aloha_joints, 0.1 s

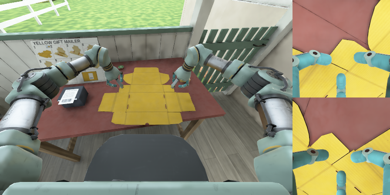R joints 85 36 -84 77 -119 95 -3, 611 -197 51, 11 19 -97, -96 -25 -16, 41, tips 0 -33 135, 23 13 133, -23 13 133. L joints 82 33 -81 73 -121 95 -10, 624 188 43, 12 -21 -97, 93 -33 18, 42, tips 0 33 135, 23 -14 133, -23 -14 133. Torso joints 258. Base. Head 0 49. Camera 100 3 512, 66 0 -75, 0 -100 0
[1.437, 0.569, -1.417, 1.269, -2.119, 1.665, -0.175, 0.29, 0.000, 0.033, 0.135, 0.023, -0.014, 0.133, -0.023, -0.014, 0.133, 1.478, 0.621, -1.474, 1.339, -2.076, 1.651, -0.058, 0.29, 0.000, -0.033, 0.135, 0.023, 0.013, 0.133, -0.023, 0.013, 0.133, 0.258, 0.000, 0.000, 0.000, 0.000, 0.851]

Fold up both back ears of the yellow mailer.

[1.438, 0.570, -1.417, 1.272, -2.120, 1.665, -0.174, 0.24, 0.000, 0.026, 0.133, 0.022, -0.013, 0.133, -0.022, -0.013, 0.133, 1.468, 0.586, -1.478, 1.263, -2.052, 1.620, -0.182, 0.24, 0.000, -0.026, 0.133, 0.022, 0.013, 0.133, -0.022, 0.013, 0.133, 0.258, 0.000, 0.000, 0.000, 0.000, 0.849]
